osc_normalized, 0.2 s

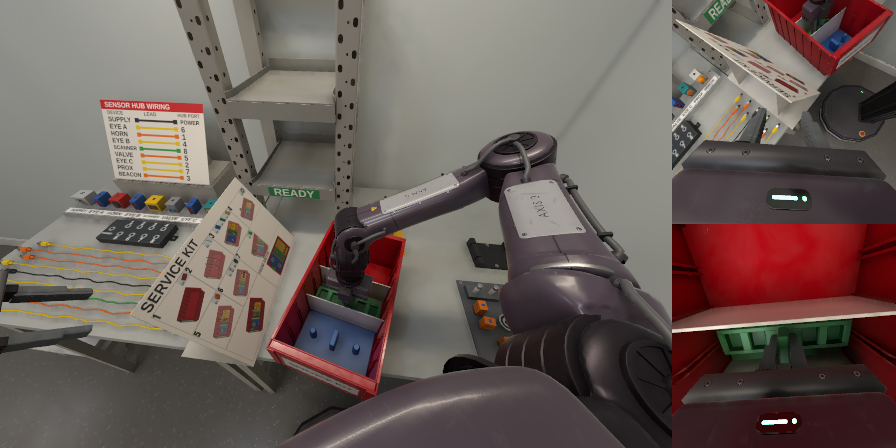R 389 -189 31, 0 0 -100, -69 -72 0, 14. L 422 261 306, 22 -60 -77, -97 -7 -23, 50. Base. Head -24 45. Camera 129 -33 643, 64 -29 -71, -41 -91 0

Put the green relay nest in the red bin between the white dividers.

[-0.001, 0.002, -0.006, 0.000, 0.000, 0.000, 0.46, 0.000, 0.000, 0.000, 0.000, 0.000, 0.000, 0.10, 0.000, 0.000, 0.000, 0.000, 0.000]
